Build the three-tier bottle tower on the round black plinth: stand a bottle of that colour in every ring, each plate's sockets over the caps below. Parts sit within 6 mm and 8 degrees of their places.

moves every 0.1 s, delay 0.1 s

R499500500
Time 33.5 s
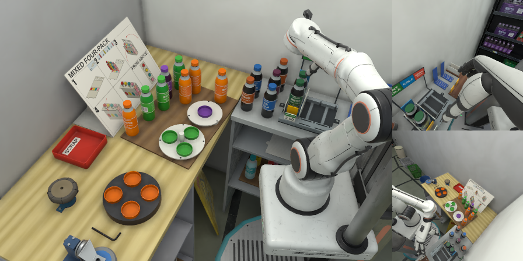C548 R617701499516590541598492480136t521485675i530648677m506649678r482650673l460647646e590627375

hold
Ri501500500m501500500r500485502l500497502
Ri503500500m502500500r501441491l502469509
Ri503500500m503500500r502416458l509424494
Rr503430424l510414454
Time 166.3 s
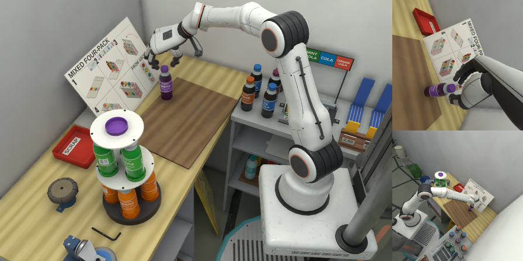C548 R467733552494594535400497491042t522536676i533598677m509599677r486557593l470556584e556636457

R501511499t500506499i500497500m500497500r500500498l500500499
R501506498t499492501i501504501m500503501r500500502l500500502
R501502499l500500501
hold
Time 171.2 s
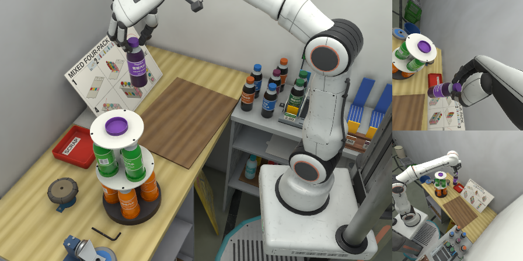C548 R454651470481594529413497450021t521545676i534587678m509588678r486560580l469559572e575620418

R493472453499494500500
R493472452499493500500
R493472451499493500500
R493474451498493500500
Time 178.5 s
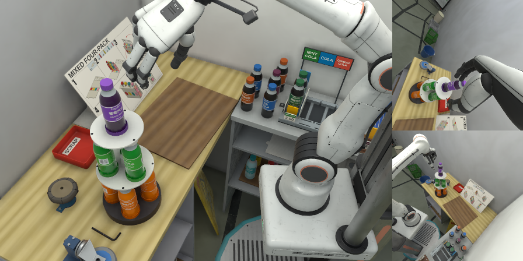C548 R478636420476594522424496435076t521517676i533615678m509615678r486557594l469556584e604621407

hold
hold
hold
hold
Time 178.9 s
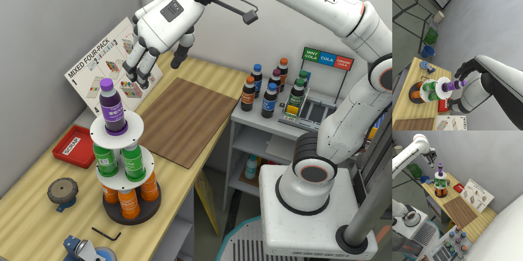C548 R478636420476594522424496435076t521517676i533615678m509615678r486557594l469556584e604621407

done
